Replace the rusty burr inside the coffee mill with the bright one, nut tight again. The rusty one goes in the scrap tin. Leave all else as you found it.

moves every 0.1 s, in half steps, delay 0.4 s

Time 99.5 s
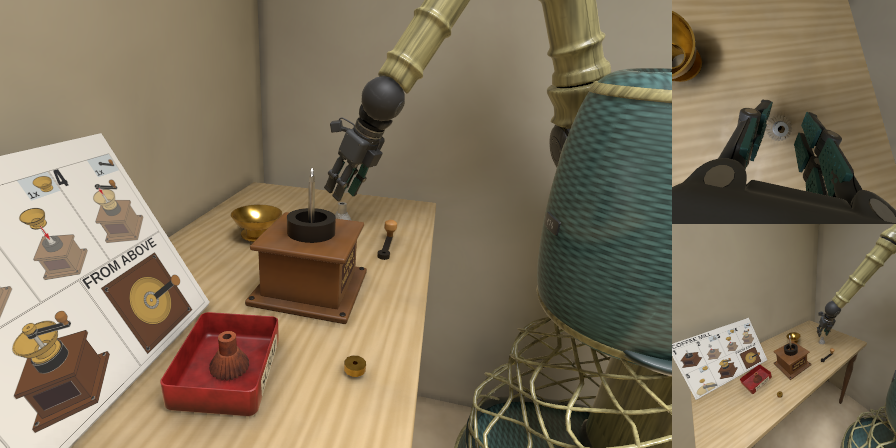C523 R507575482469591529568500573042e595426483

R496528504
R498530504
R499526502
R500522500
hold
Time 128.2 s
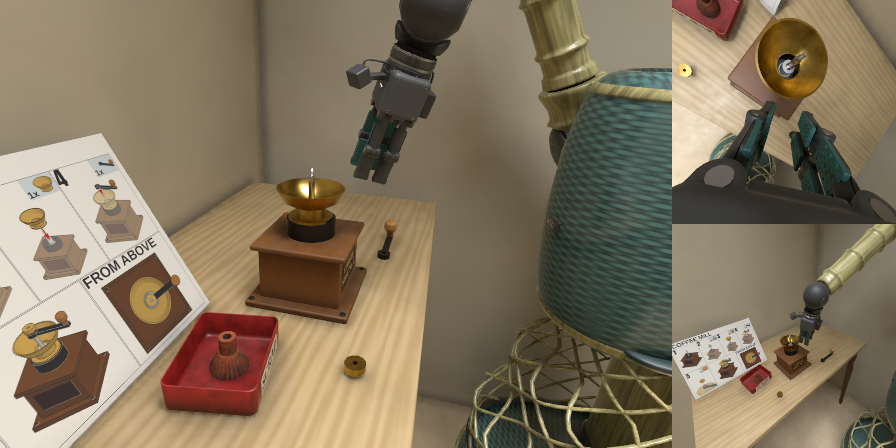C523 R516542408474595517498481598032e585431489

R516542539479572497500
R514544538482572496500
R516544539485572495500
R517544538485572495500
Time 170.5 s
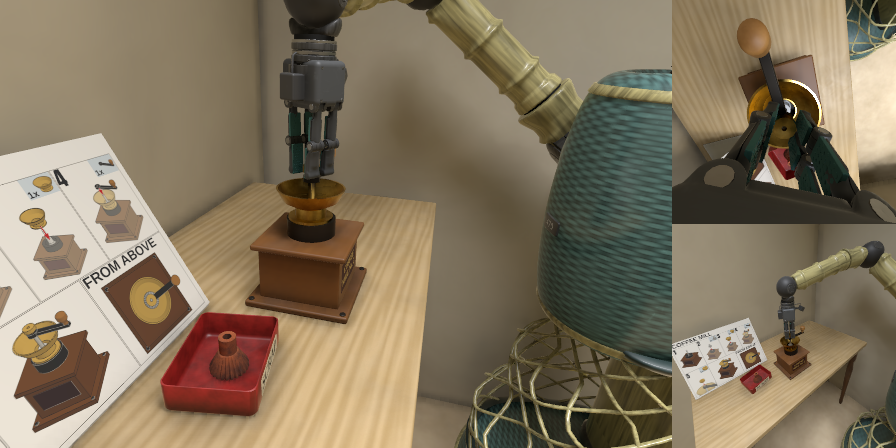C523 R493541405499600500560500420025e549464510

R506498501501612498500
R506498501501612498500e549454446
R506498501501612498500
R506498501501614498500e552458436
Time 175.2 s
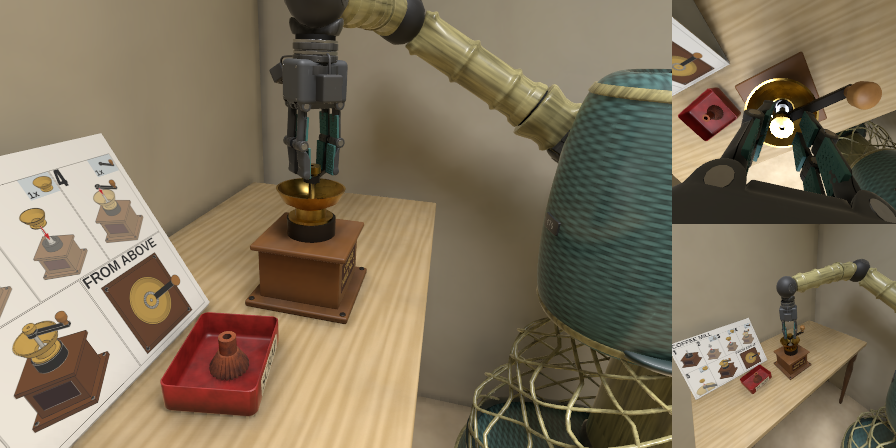C523 R494541405500600500583500556036e536484517

R501502498500396500500e482540500
R501500498500426500500
R500500500500468500500
hold
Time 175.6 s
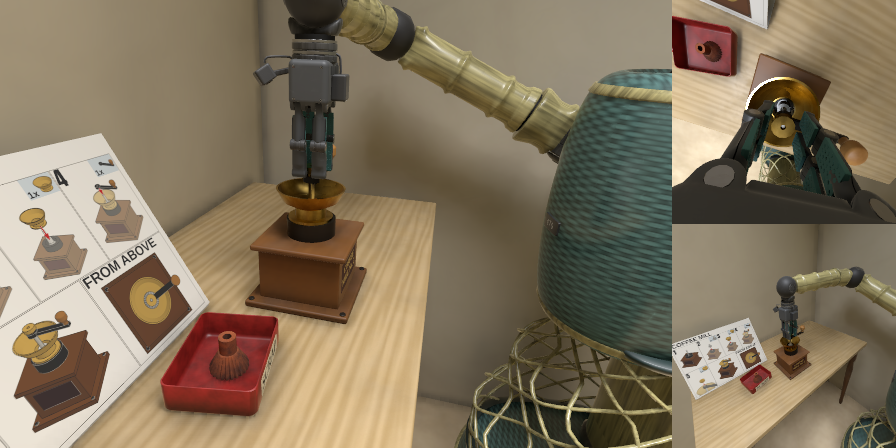C523 R493541405500600500508500600036e532493518

hold
R500502500500516500481
R500502500500536500500e504490500
R502500501502566501500e508480497
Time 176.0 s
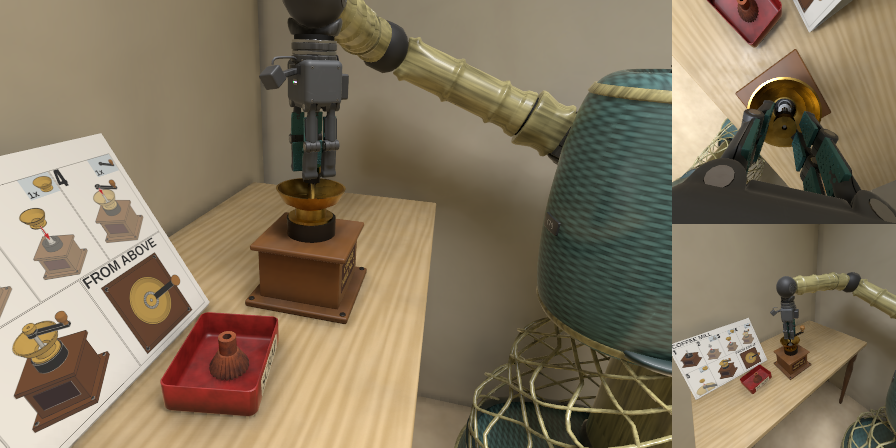C523 R493541405500600500457500590036e530498519

R502498501500592500500
R502498501500604500500e517462497
R501498503501606498500
R503498504501608498500e520460496
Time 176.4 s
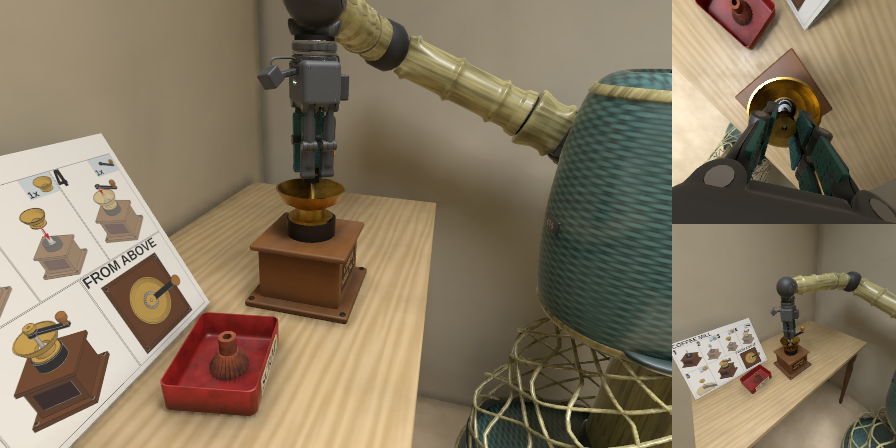C523 R493541405500600500468500595026e530497519

R503498504502608501500
R503498504502610501490e522454491
R503498504502610501500
R503498504501612498500e526452488
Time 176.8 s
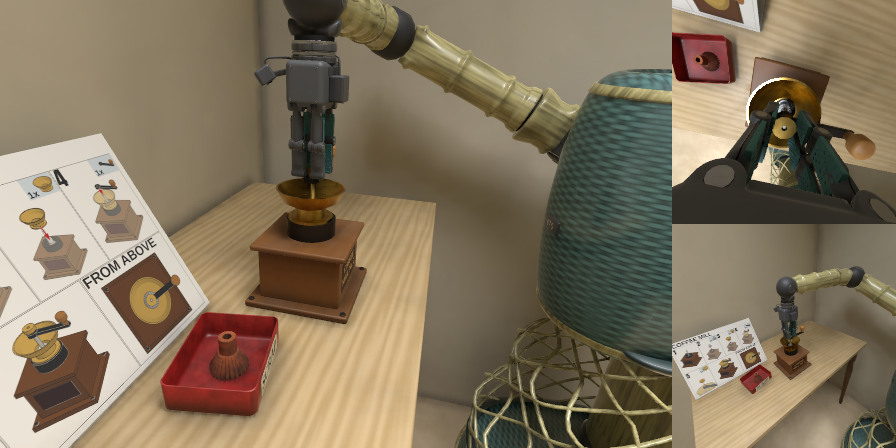C523 R493541405500600500539500592025e534489518

R503498504501612498500e527454486
R504498504503612499500e530450484
R504498504503612499500
R504498504503612499500e534446477
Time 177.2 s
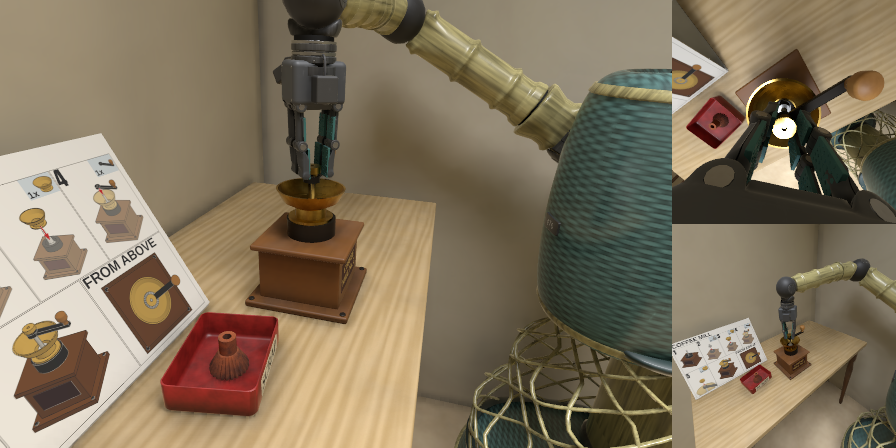C523 R493542404500600500594500535025e538480516

R504498504503612499500
R504498504501612498500e537446469
R505498503501612498500e538450468
R505498503501612498500
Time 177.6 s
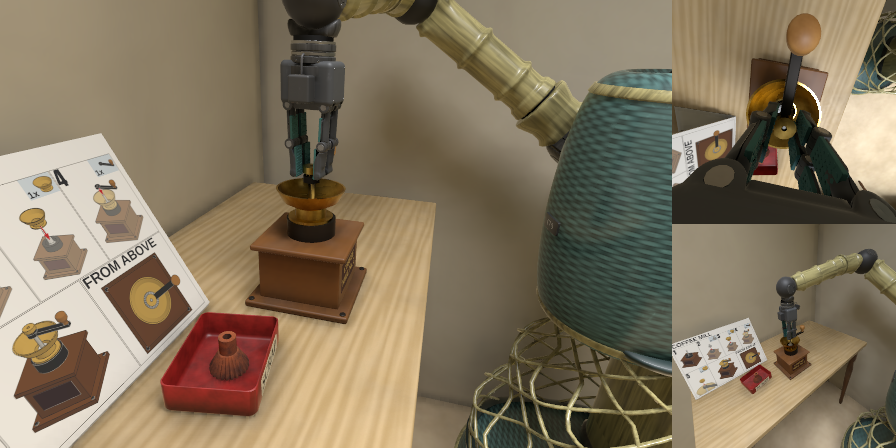C523 R493542405500600499589500454025e545470513

R505498503501612498500e544448457
R505498503501612498500e545452455
R504498502501612498500e547452450
R500500500500468500500
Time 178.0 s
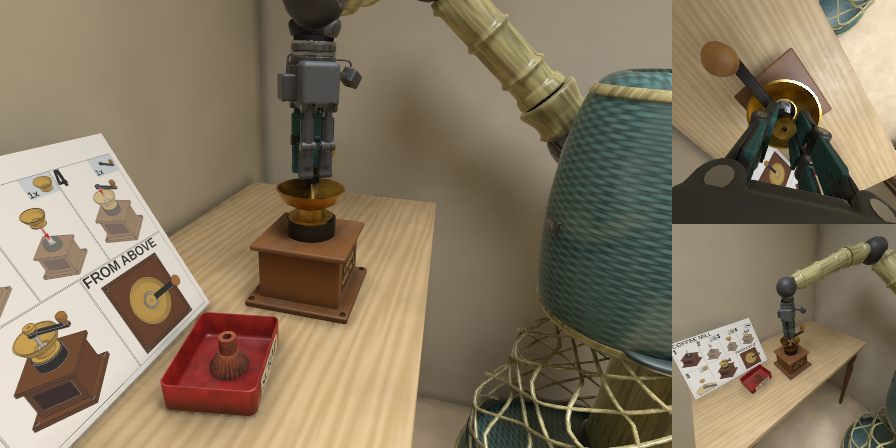C523 R493542405499600499527500404025e552459507

hold
hold
hold
hold
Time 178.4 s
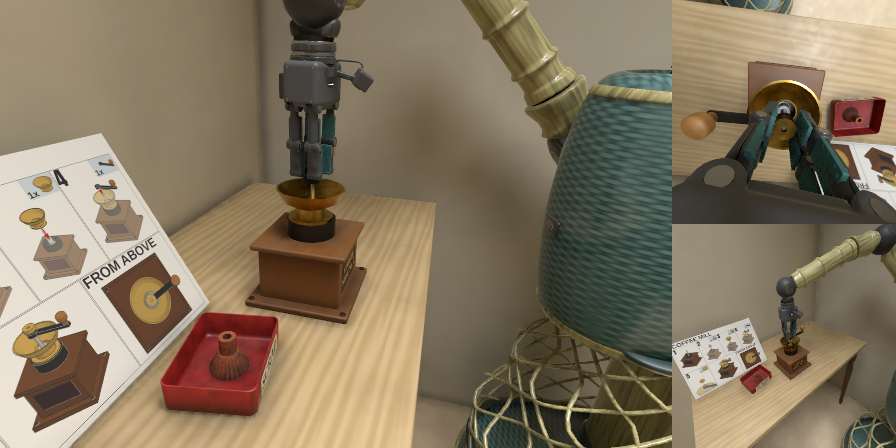C523 R493542405500600499449500414026e561449498

R500500500499512502500e502496501
R500500500499524502500
R500500500500530500500
R500500500500534500500
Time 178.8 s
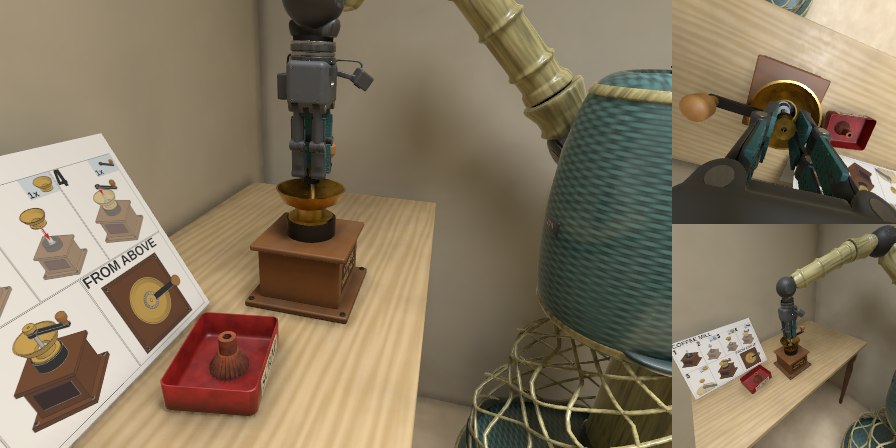C523 R493542405500600500479500402025e558452501

R500500500500534500500
R500500500500532500500e512490488
R500500500500522500500
hold
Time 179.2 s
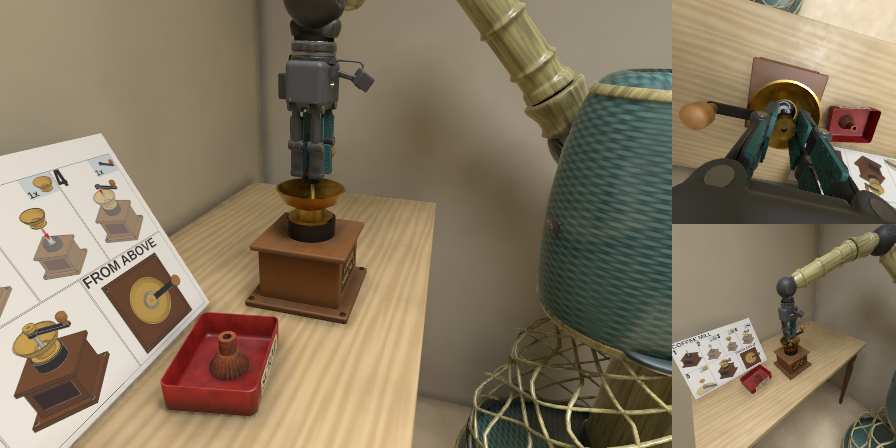C523 R493542405500600500467499406025e559451500

hold
R500500500500504500525
hold
hold
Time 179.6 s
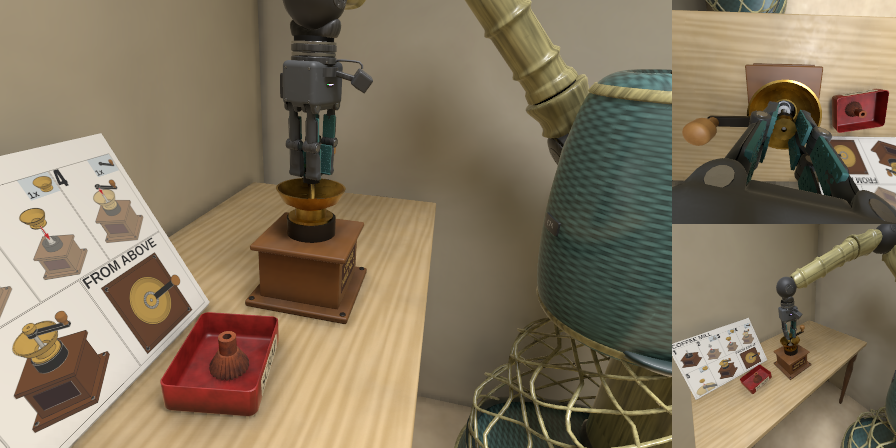C523 R493542405500600500450500414025e561449498

hold
hold
hold
R500496500
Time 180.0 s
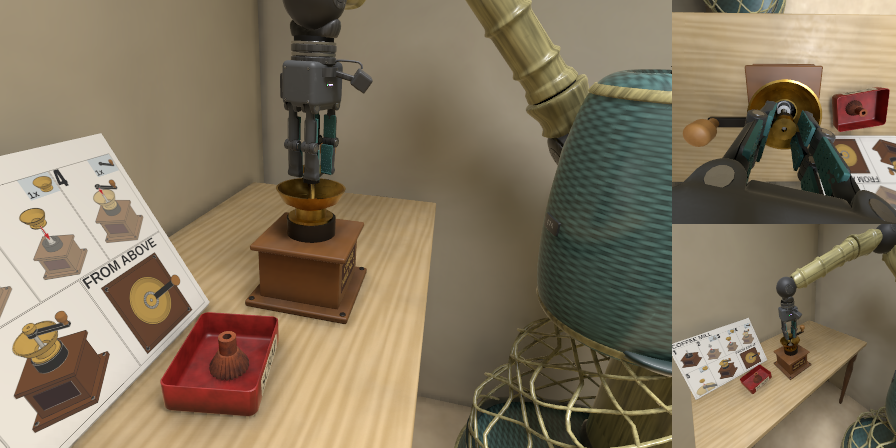C523 R493542405500600500449500414041e561448497

R500482500
R502466501
R502446501498500504500
R500428500496500507500e526480515
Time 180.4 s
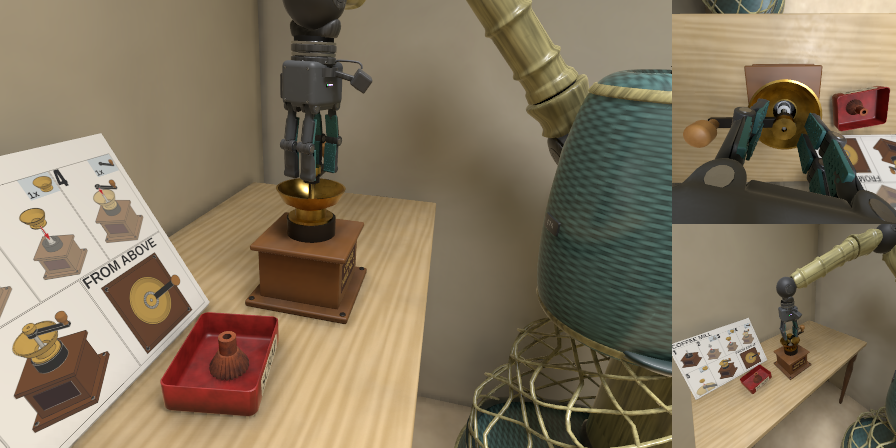C523 R493542405500600500448500415050e562448497

R500414500493500514500e535474524
R500410500490500520500e548468528
R502414501488500521500e550468529
R501426498488500521500e547474528
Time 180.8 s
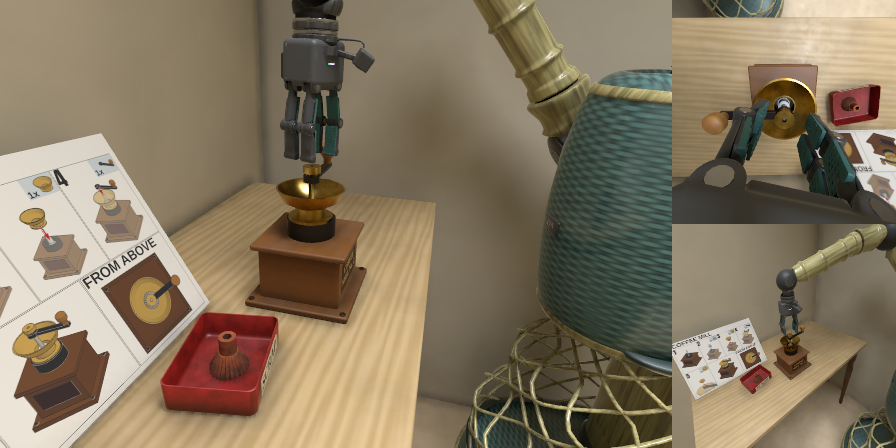C523 R493533405498600499448498415050e564446498

R498446499491500518500e536480522
R500466500495500511500
R500482500497500505500
hold
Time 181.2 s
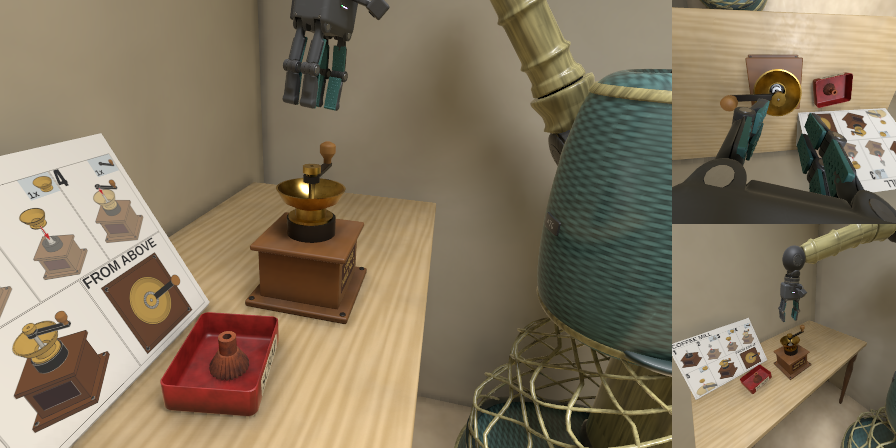C523 R493514405484598491449484415050e573440503

hold
hold
hold
hold
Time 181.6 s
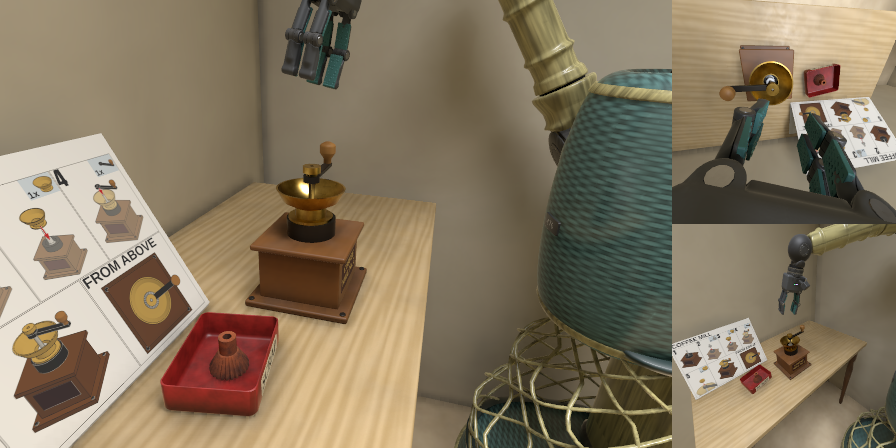C523 R493508405477596488450477416050e579437507

hold
hold
hold
hold
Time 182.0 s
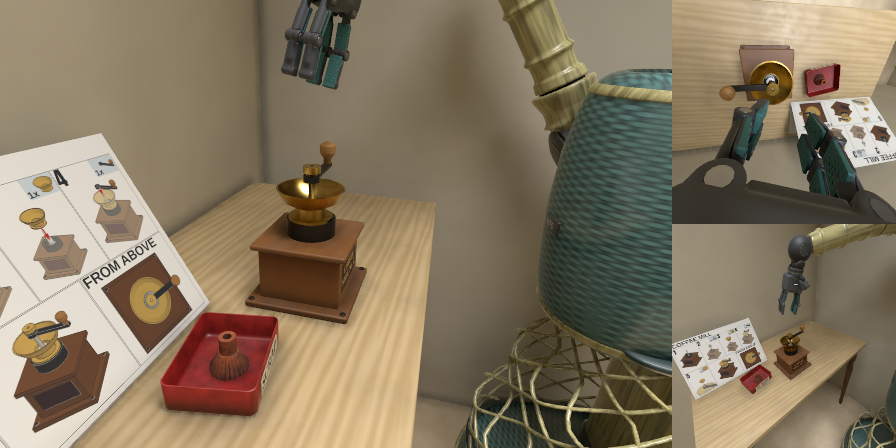C523 R493508405477596488450477416050e579437507

hold
hold
hold
hold
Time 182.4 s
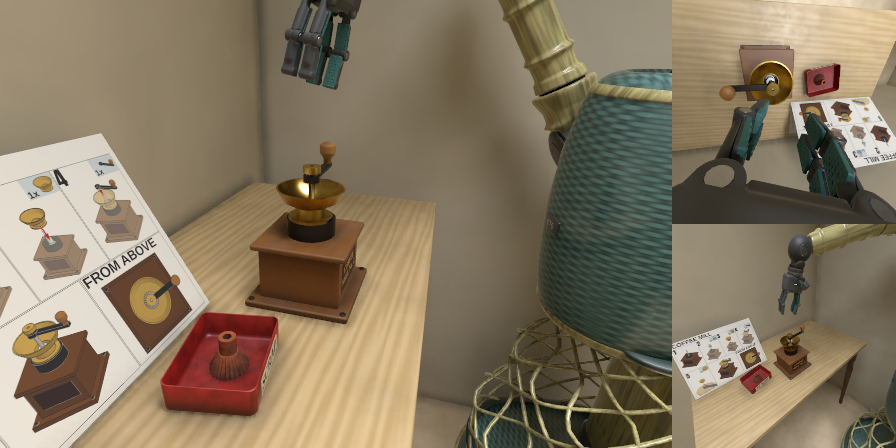C523 R493508405477596488450477416050e579437507

done
